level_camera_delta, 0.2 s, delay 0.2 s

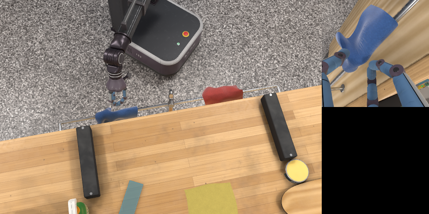R -160 1563 629, 2 83 -56, 40 -52 -76, 38, tips 0 -64 146, 5 -9 142, -5 -6 142. Camera 2419, 2 93 37, 100 -3 0

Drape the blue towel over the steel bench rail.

R500452500500500500516t500500500i476497484m523496484
